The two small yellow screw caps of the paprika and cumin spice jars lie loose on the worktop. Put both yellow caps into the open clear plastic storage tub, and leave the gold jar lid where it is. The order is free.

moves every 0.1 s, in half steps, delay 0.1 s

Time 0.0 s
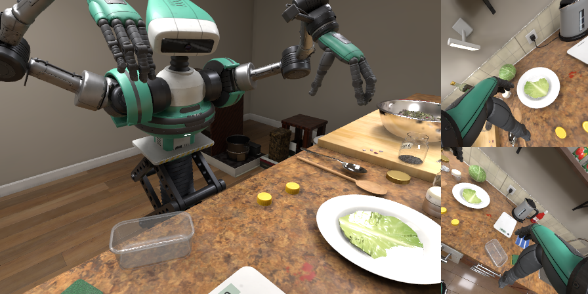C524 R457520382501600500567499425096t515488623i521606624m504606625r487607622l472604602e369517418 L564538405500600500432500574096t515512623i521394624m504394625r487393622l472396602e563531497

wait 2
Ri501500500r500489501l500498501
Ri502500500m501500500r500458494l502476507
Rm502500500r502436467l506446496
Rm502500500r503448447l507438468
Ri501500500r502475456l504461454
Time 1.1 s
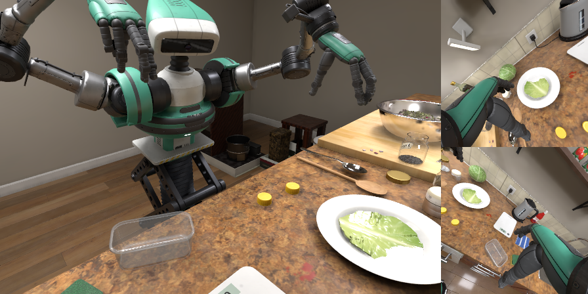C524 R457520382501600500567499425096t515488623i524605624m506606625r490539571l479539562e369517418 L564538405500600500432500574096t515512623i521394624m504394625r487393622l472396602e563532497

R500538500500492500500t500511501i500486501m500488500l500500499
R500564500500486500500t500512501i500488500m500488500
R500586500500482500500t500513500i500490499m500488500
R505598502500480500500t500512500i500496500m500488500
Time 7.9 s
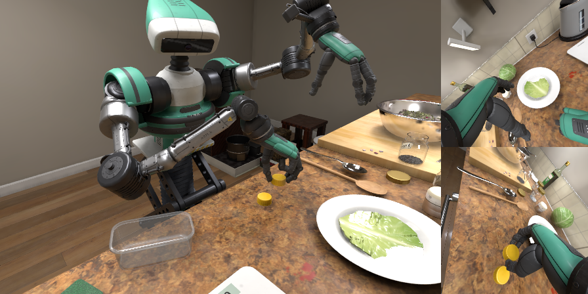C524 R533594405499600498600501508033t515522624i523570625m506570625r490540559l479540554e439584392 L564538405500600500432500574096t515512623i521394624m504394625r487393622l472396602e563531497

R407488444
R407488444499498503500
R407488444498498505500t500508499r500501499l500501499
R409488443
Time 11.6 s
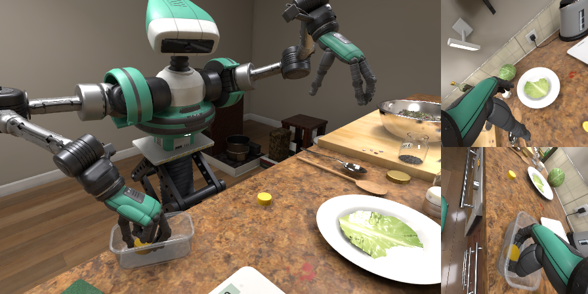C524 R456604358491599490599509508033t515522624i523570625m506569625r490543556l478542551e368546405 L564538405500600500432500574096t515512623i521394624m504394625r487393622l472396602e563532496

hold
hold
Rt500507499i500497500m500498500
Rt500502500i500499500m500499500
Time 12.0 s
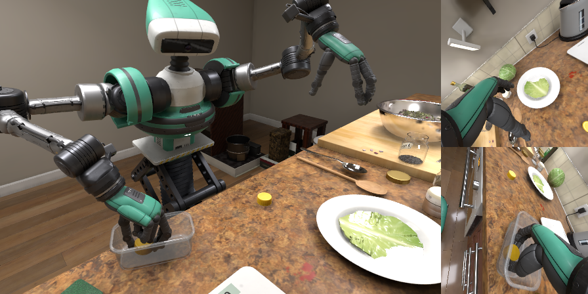C524 R456605358491599490599509508033t515522624i523570625m506569625r490543556l478542551e368546405 L564538405500600500432500574096t515512623i521394624m504394625r487393622l472396602e563532496

Rt500499500i500501500m500501500
Rt500499500i500501500m500501500
Rt500498500i500502500m500502500
Rt500498500i500503500m500503500
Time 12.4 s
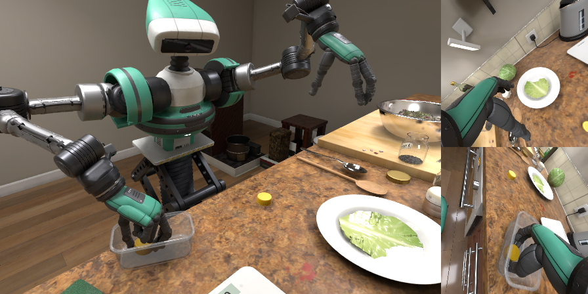C524 R457605358491599490599509508036t515520625i524571625m506571625r490543556l478542551e368546405 L564538405500600500432500574096t515512623i521394624m504394625r487393622l472396602e563532496

Rt500498500
Ri500503500
Ri500503500
hold
R500496500
R500480500
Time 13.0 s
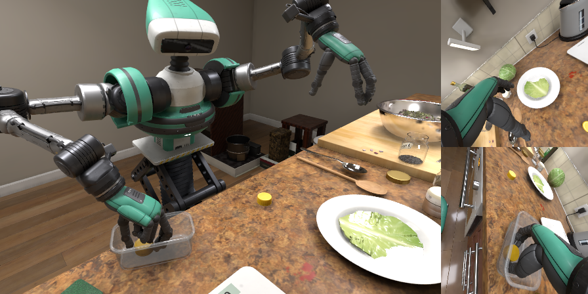C524 R456605358491599490599509508041t515518625i524574625m506573625r490543556l478542551e368546405 L564538405500600500432500574096t515512623i521394624m504394625r487393622l472396602e563532496

R500460500m500501500r500499502l500499501
R500436500r500500504l501497503
R505422504r500499503l500499504
R530434520501496502500r500498506l500499503
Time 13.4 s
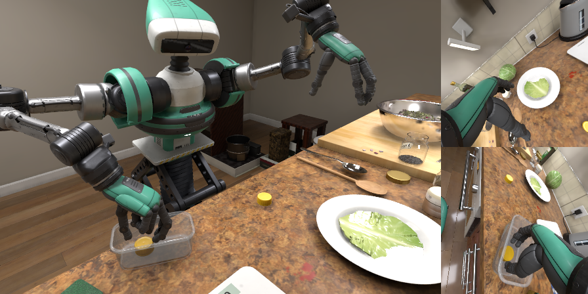C524 R457596358492599490599509508041t515518625i524575625m506574625r490542558l478541552e368545405 L564538405500600500432500574096t515512623i521394624m504394625r487393622l472396602e563532496

R555454533502494499500m501501500r500498505l501499506e548626455
R574476543502494499500r500500504e572622453
R589488553502492499500r500500502
R593496560502490499500r500500502
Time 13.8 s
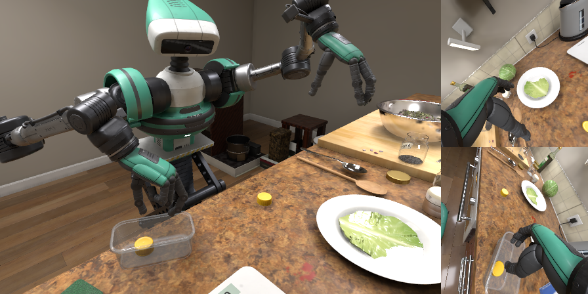C524 R467586364492599491599508511042t515518625i524575625m506575625r490541564l479539558e377565397 L564538405500600500432500574096t515512623i521394624m504394625r487393622l472396602e563532496

R591504561503488498500
R592506559503488498500
R591508557503488498500
R591508557503488496500
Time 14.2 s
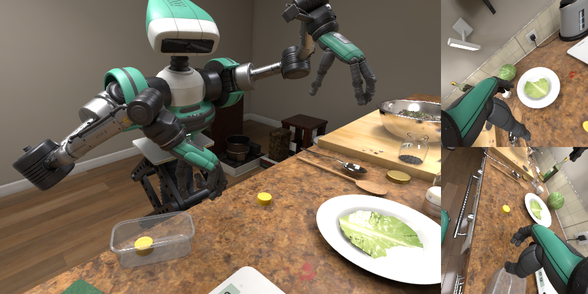C524 R487587377494600493598507519042t515518625i524575625m507575625r490541566l479539559e396576390 L564538405500600500432500574096t515512623i521394624m504394625r487393622l472396602e563532497

R590508559504490495500
R590512559504490495500
R589516558503488496500
R581522551503488496500
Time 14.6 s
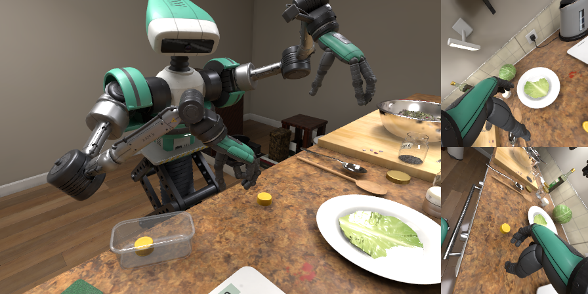C524 R507589389496600496596505527042t515518625i524575625m507575625r490541566l479539559e415581388 L564538405500600500432500574096t515512623i521394624m504394625r487393622l472396602e563532496

R571530545504490495500
R553536534504490495500
R534538524503490498500
R518532513503490498500
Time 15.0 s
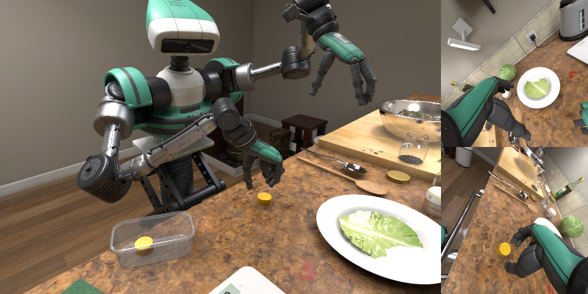C524 R523595399498600498594502535042t515518625i524575625m507575625r490541566l479539559e429585390 L564538405500600500432500574096t515512623i521394624m504394625r487393622l472396602e563532496

R507522505503492496500
hold
R498502501
hold
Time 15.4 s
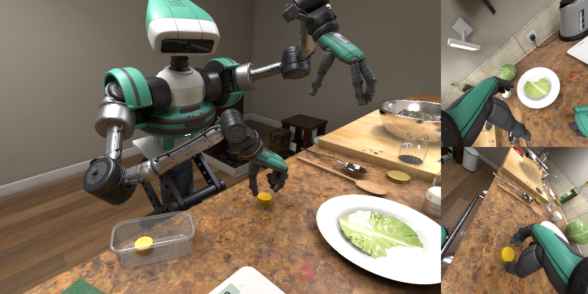C524 R526601401500600500592500540042t515518625i524575625m507575625r490541566l479539559e430588392 L564538405500600500432500574096t515512623i521394624m504394625r487393622l472396602e563532496

R500500500
Rt500499500i500501500m500501500
R499504498t500494500i500507500m500507500
R499510498t500493500i500508500m500507500
R499518498
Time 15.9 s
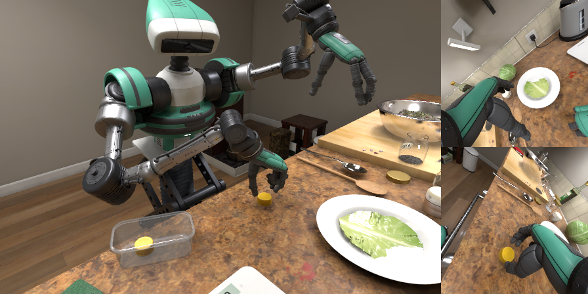C524 R526601401500600500592500540045t515517625i524577625m507577625r490541566l479539559e430588392 L564538405500600500432500574096t515512623i521394624m504394625r487393622l472396602e563532496

R499524498
R499522498
R499516498
R500508500500498500500
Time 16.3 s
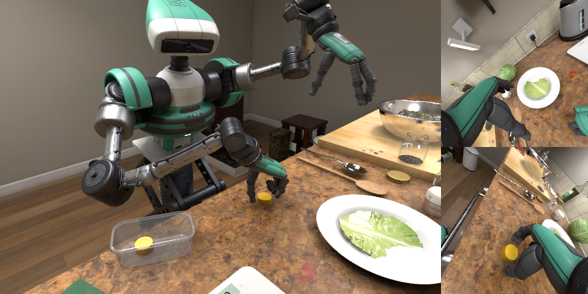C524 R526606400500600500592500540056t514511625i524583625m507582625r490541566l479539559e428589393 L564538405500600500432500574096t515512623i521394624m504394625r487393622l472396602e563532496

hold
hold
Rt501503500i500498500m500499500
Rt501508500i500493500m500493500
Rt500513500i500488500m500488500
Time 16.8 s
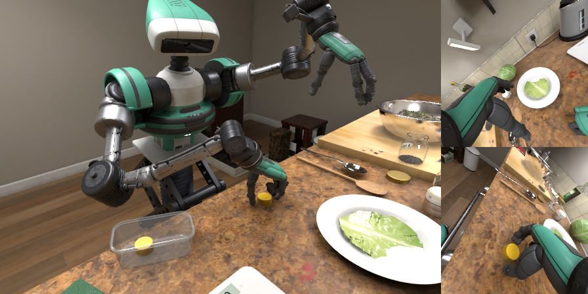C524 R526607400500600500591500541056t515512625i524583625m507582625r490541566l479539559e428590393 L564538405500600500432500574096t515512623i521394624m504394625r487393622l472396602e563532496

Rt500512500i500488500m500488500
Rt500501500i500499500m499500500
Rt500504499i500499500m499499499r500500499l500501499
R500498500t501508498i499498500m500498499r500500497l500500497
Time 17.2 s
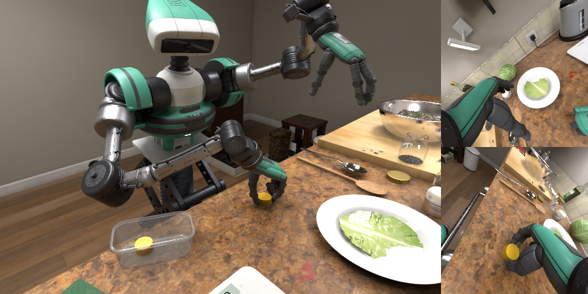C524 R526607400500600500591500541035t515522625i524572625m507572625r490541566l479539559e428590393 L564538405500600500432500574096t515512623i521394624m504394625r487393622l472396602e563532496

R497486499t501509498i500495499m500495499l501500497
R495470498499496498500r500500497l501500497
R481456486498492497500i500495499m500495499r500500497l501501497
R461448471500490496500m500496499
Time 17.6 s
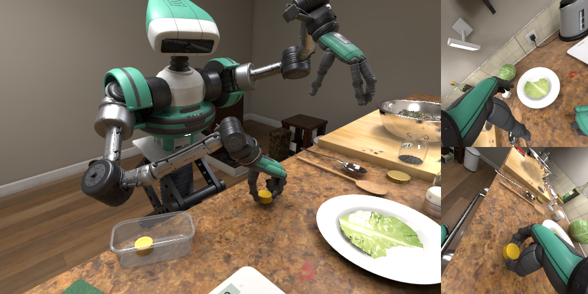C524 R525604400500600500591500542033t515524624i524572625m506572625r490540563l479539556e428589392 L564538405500600500432500574096t515512623i521394624m504394625r487393622l472396602e563532496

R441452455501490497500t500507499r500500497l500500498
R424460442501490497500r500501497l500500498
R414470436500490496500
R411476435500488496500
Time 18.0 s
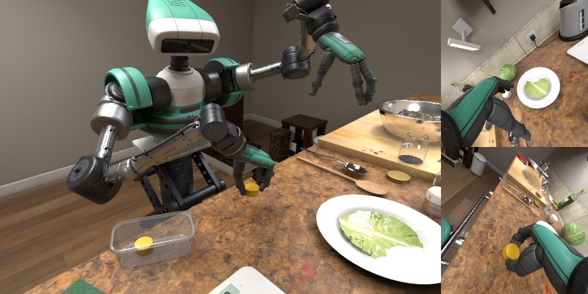C524 R513594391504600499587497548033t515524624i524572625m506571625r490541559l479539553e420585390 L564538405500600500432500574096t515512623i521394624m504394625r487393622l472396602e563532496

R412478432499488498500r500501498l500501499e433476499
R412482432499490498500
R412486432501490497500
R410492433501490497500
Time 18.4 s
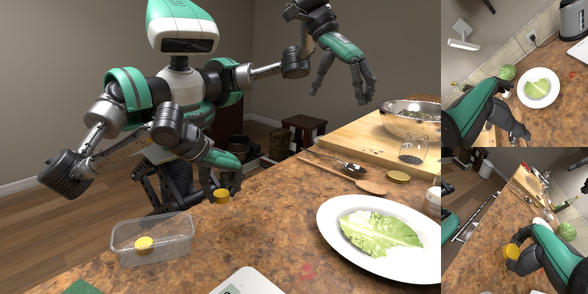C524 R494589377507600499583495555033t515524624i524572625m506571625r490542557l479540552e405580389 L564538405500600500432500574096t515512623i521394624m504394625r487393622l472396602e563531497

R416494435498490497500r499501499l500501499
R423496440498488497500
R434500452499488498500
R446500461499490498500
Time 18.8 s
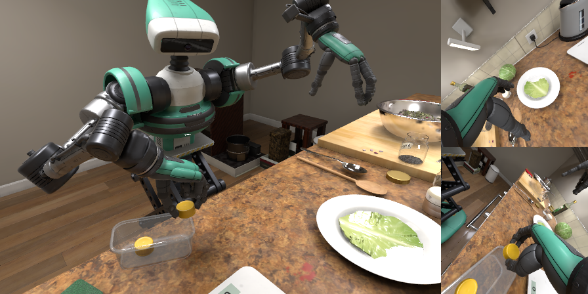C524 R476587363511599499578492562033t515524624i524572625m506571625r490543556l478541551e396577391 L564538405500600500432500574096t515512623i521394624m504394625r487393622l472396602e563531497

R464502472499492498500
R479502482499492498500
R489500492
hold
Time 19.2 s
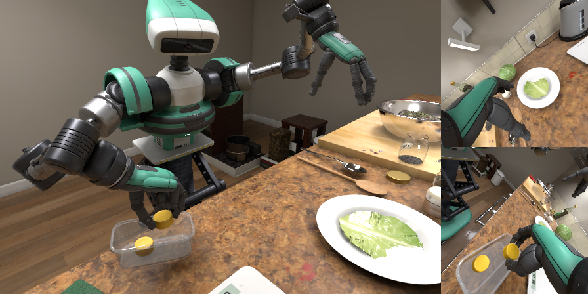C524 R467588357513599499573491567033t515524624i524572625m506571625r489543556l478542551e393576391 L564538405500600500432500574096t515512623i521394624m504394625r487393622l472396602e563531497

R500500500500500500500
hold
hold
R501508502500498500500
R502522503502496499500
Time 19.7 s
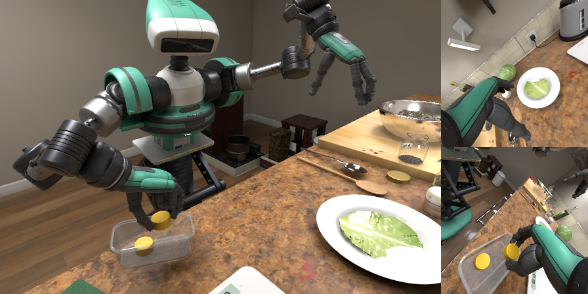C524 R467588356513599499573491568033t515524624i524572625m506571625r489543556l478542551e393576391 L564538405500600500432500574096t515512623i521394624m504394625r487393622l472396602e563531497

R502544503503496501500
R501560502503496501500
R500562500
R500550500
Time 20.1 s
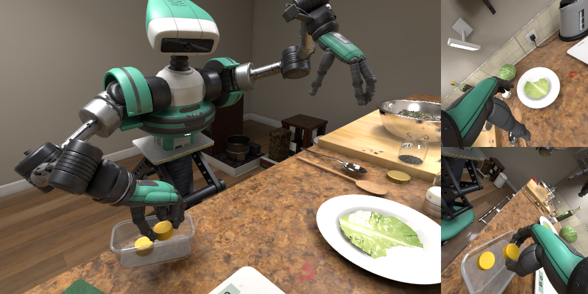C524 R467596357513599501571490570033t515524624i524572625m506571625r489543556l478542551e393579393 L564538405500600500432500574096t515512623i521394624m504394625r487393622l472396602e563531497

R498534501
R500520500
R500510500
hold
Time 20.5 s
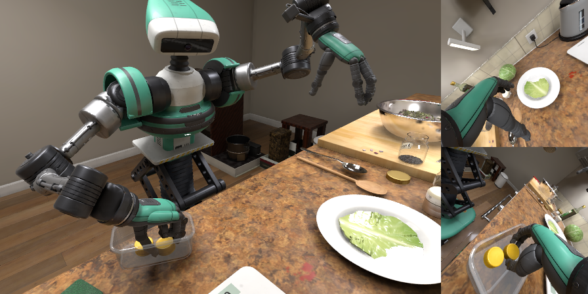C524 R467605357513599501571490570033t515524624i524572625m506571625r489543556l478542551e392581394 L564538405500600500432500574096t515512623i521394624m504394625r487393622l472396602e563531497

hold
Rt501507499
Rt501503500i500498500m500499500
Rt500499500i500501500m500501500
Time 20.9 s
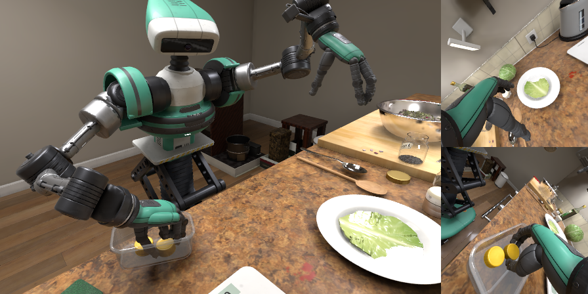C524 R467605357513599501571490570033t515524624i524572625m506571625r489543556l478542551e392581394 L564538405500600500432500574096t515512623i521394624m504394625r487393622l472396602e563531497

Rt500499500
Rt500498500i500502500m500502500
Rt500498500i500502500m500502500
Ri500502500
Rt500498500i500501500
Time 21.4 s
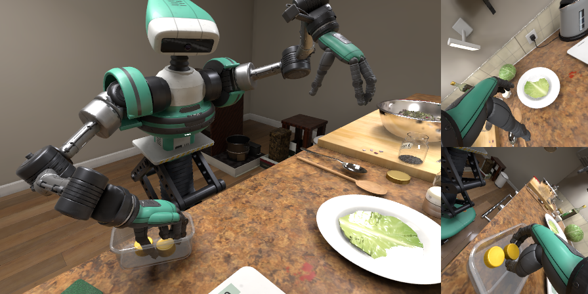C524 R467605357513599501571490570037t515522624i524574625m506573625r489543556l478542551e392581394 L564538405500600500432500574096t515512623i521394624m504394625r487393622l472396602e563531497

Rt500498500i500499500
R500486500i500499500
R498468501
R498444501t500499500r500500503l500499503
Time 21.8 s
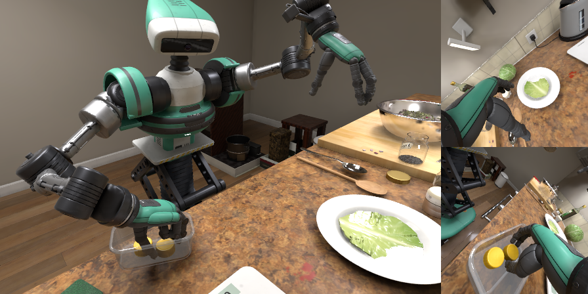C524 R467604357513599501571490570039t515520624i524574625m506574625r489543556l478542551e392581394 L564538405500600500432500574096t515512623i521394624m504394625r487393622l472396602e563531497

R500426500i500501500r500499504e510476485
R499412507499500503500m500501500r501497505l501498506e514470483
R497404520499500507500r500498505l501499504e508456482
R498412533500500512500r500500504l500500503e503454485
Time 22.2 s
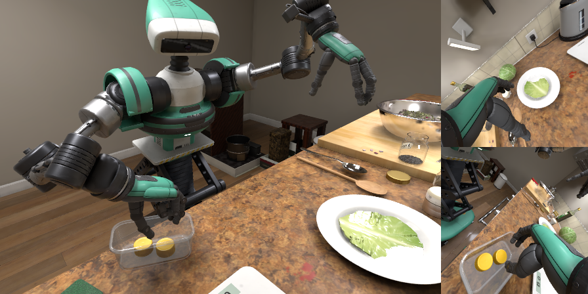C524 R467590357513599501571490570040t514519624i524575625m506574625r490541560l478540554e394576391 L564538405500600500432500574096t515512623i521394624m504394625r487393622l472396602e563532497

R497430543499500514500r500501503l500500502e497458490
R496448541498500513500r500500502e497468495
R496460534499500510500r500500502l501500501e498474497
R498476522499500507500l501500501e500480496
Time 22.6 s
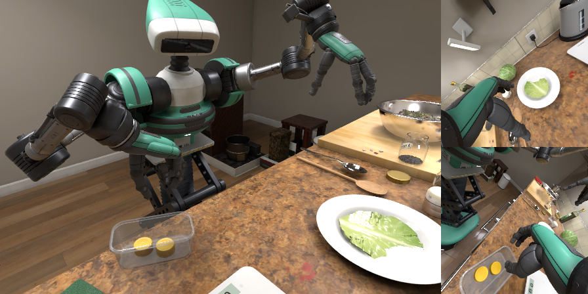C524 R466574365504600500571498570041t514519624i524575625m506575625r490541564l478540558e394567389 L564538405500600500432500574096t515512623i521394624m504394625r487393622l472396602e563531497

Rr500500501e501492497
hold
R500500500l500499501
hold
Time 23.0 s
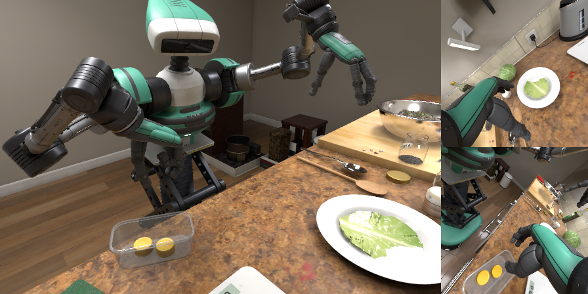C524 R466571368500600499571500570041t514519624i524575625m506575625r490541566l479540559e394565388 L564538405500600500432500574096t515512623i521394624m504394625r487393622l472396602e563532496

hold
hold
hold
hold
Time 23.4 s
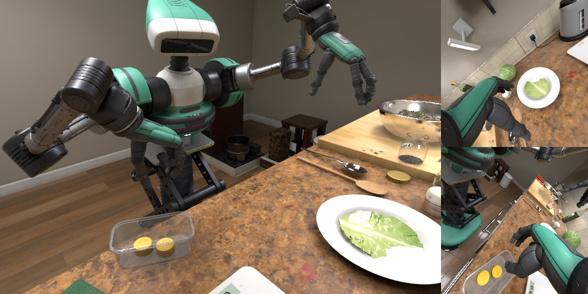C524 R466571368500600499571500570041t514519624i524575625m506575625r490541566l478539560e393565389 L564538405500600500432500574096t515512623i521394624m504394625r487393622l472396602e563532496

hold
hold
hold
hold
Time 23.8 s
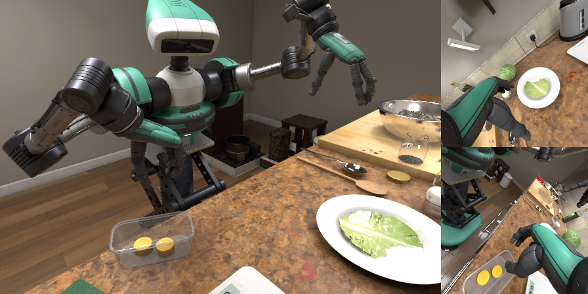C524 R466571368500600499571500570041t514519624i524575625m506575625r490541566l478539560e393565389 L564538405500600500432500574096t515512623i521394624m504394625r487393622l472396602e563532496

hold
hold
hold
hold
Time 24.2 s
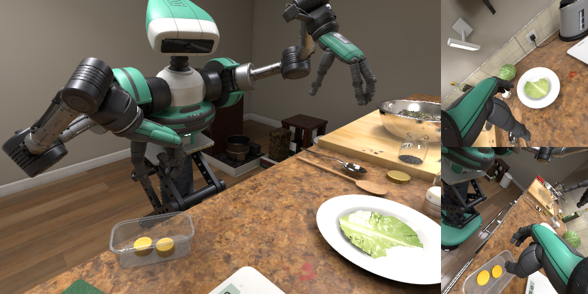C524 R466571368500600499571500570041t514519624i524575625m506575625r490541566l478539560e393565389 L564538405500600500432500574096t515512623i521394624m504394625r487393622l472396602e563532496

done
